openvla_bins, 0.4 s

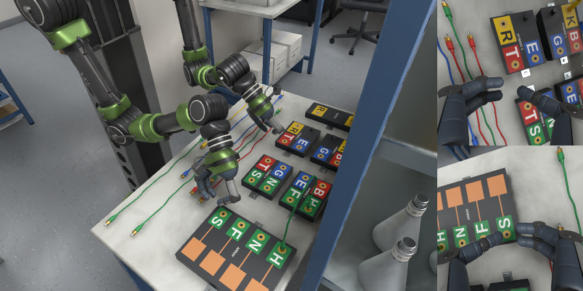R -11 143 741, -16 90 40, -70 -39 59, 20, tips 0 -19 129, 12 18 130, -12 18 130. L 169 -45 925, 42 61 67, 49 46 -74, 20, tips 0 19 129, 12 -18 131, -12 -18 131. Base. Camera 689, -7 -73 -69

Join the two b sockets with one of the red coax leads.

112 117 150 119 71 137 40 128 128 128 128 128 128 128 128 128 139 105 161 175 161 133 40 128 128 128 128 128 128 128 128 128 128 128 128
